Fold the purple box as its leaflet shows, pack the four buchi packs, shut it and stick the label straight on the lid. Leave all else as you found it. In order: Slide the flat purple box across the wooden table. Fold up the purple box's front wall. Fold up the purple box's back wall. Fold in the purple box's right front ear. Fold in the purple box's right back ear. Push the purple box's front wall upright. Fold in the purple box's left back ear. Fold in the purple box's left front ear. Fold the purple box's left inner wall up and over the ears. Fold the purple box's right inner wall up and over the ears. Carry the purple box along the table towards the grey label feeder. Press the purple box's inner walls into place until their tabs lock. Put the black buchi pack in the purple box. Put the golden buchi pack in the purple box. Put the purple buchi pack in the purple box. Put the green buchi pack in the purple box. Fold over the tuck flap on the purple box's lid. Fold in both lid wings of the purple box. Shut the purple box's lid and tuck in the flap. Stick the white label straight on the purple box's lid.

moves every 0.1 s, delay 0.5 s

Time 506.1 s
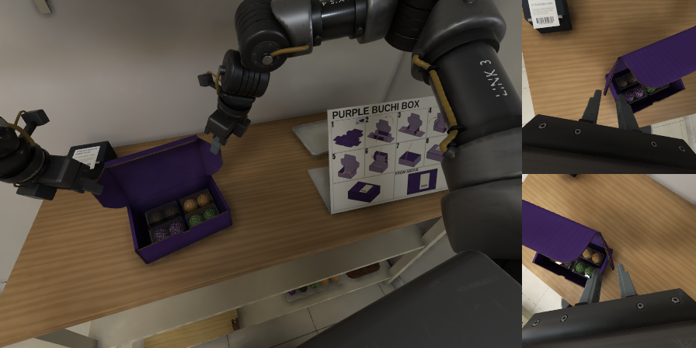C546 R472592366464592517543500590028e557513348 L409592332505592540599500488028e367509259 E476546

R495501510490515503500 L495501510497485489500
R495500508490515503500 L496500508497485489500
R495499507490515503500 L496499508497485490500
R495500508489515503500 L495500509497485490500e499505502
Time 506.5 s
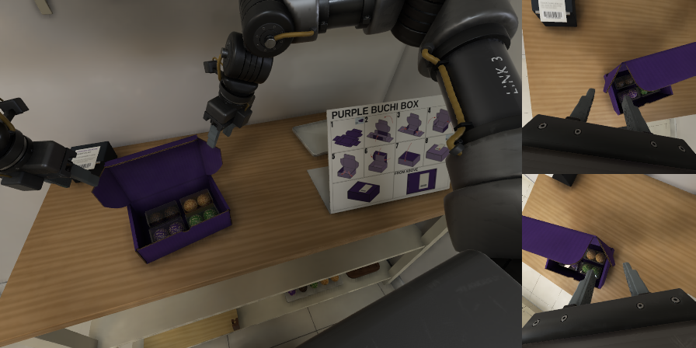C545 R472586368463592513557511581050e558513349 L407587333509592538599489504050e365510258 E476546

R494501510490515503500 L495501510497485490500
R494501510490515503500 L495500510497486490500
R495500509490515503500 L496500509497486489500
R495499508490515503500 L496500509498485489500
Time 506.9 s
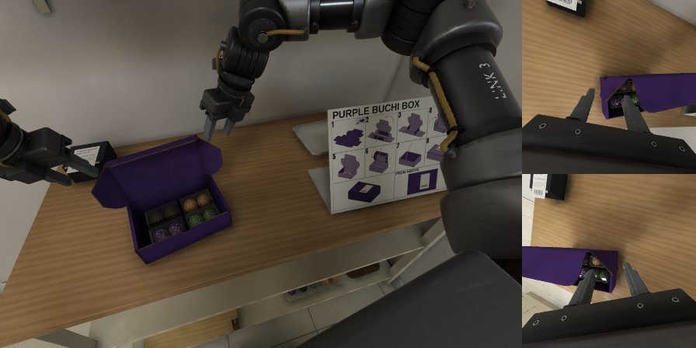C546 R470587372461592507572526564050e557516350 L405587337516592537593474526050e364513258 E476546

R494500509490515503500 L495499509498485490500
R494500509490515503500 L495500510497485490500
R493502507490513501500 L498503510495486492500
R491506503491511497500 L502505510493489494500
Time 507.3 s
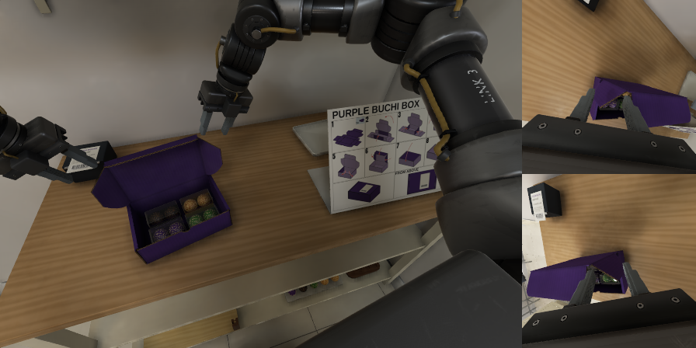C546 R468587376458591502583537542050e555520351 L403587341521591536580463547050e363516259 E476546

R488511498493508491500 L508511509489493499500
R486515492495505486500 L514515508485496503500
R486516488496502483500 L517516506483497506500
R489514486497502483500 L518514502484497507500
